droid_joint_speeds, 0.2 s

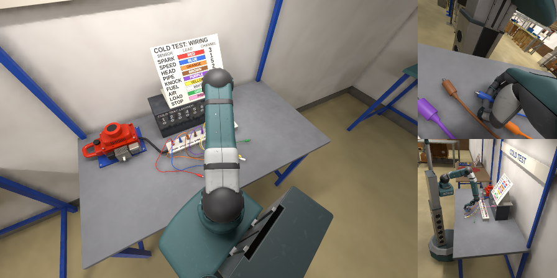R joints 44 59 109 51 -161, 255 -222 -4, -18 -10 -98, -51 86 0, 2, tips 18 34 106, 19 57 107, 7 44 72. Torso joints 747. Base. Head -46 54. Camera -8 120 849, 42 -42 -81, -71 -70 0

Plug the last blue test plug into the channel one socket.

[0.00, 0.00, 0.00, 0.00, 0.00, 1.00, 0.002, 0.026, -0.015, 0.004, -0.024, -0.014, 0.000, 0.000, -0.007, 0.000, 0.000, 0.000, 0.00, 0.00, 0.00]
